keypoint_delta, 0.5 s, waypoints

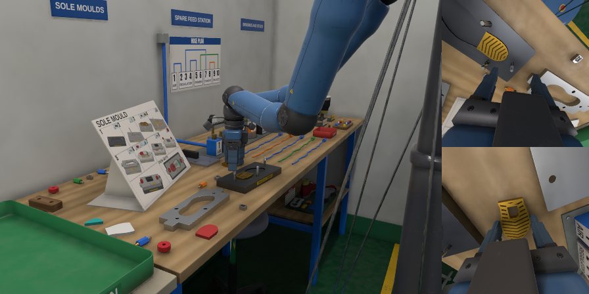R 57 458 1456, 0 100 0, -69 0 72, 60. L 45 387 1190, 0 100 0, -12 0 -99, 69. Base. Camera 477, 0 27 96, 100 -1 0

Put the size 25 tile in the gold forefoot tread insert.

R501470498491500510509500491 L502500484522500505477500496 B500500500
